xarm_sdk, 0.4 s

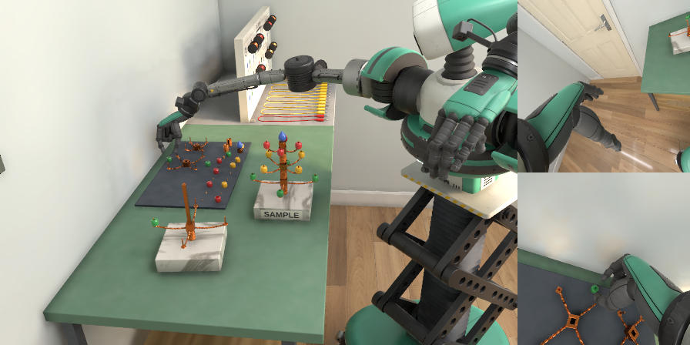R 549 -716 871, 20 17 -97, 65 -76 0, 16, tips 15 25 125, 16 69 126, 7 43 74, -10 40 66, -22 39 60. L 400 269 1187, 0 0 -100, -100 0 0, 96, tips 15 12 123, 21 -106 124, 4 -106 125, -13 -107 122, -28 -104 102. Base. Camera 996 698 1537, -43 -77 -47, -86 51 -6
right.set_servo_cartesian([549.4, -715.7, 870.8, 179.8, -15.0, 40.8])
right.set_gripper_position(143)
right.move_thumb(14.8, 24.9, 124.5)
right.move_index(15.6, 69.1, 126.0)
right.move_middle(6.6, 43.2, 73.7)
right.move_ring(-10.0, 40.5, 66.0)
right.move_little(-21.6, 38.7, 59.6)
left.set_servo_cartesian([400.5, 268.7, 1187.1, -180.0, 0.1, -90.0])
left.set_gripper_position(850)
left.move_thumb(15.1, 12.0, 123.1)
left.move_index(21.1, -105.7, 124.2)
left.move_middle(4.0, -106.2, 125.3)
left.move_ring(-12.5, -106.9, 121.5)
left.move_little(-28.1, -104.4, 102.2)
base.move(0.0, 0.0, 0.0)

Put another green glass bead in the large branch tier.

right.set_servo_cartesian([554.6, -711.1, 845.6, 179.8, -14.9, 40.8])
right.move_thumb(15.0, 24.8, 124.5)
right.move_index(15.5, 69.0, 125.9)
right.move_middle(6.5, 43.2, 73.8)
right.move_ring(-10.1, 40.8, 65.8)
right.move_little(-21.4, 38.6, 59.6)
left.set_servo_cartesian([400.7, 268.7, 1187.0, -180.0, 0.1, -90.0])
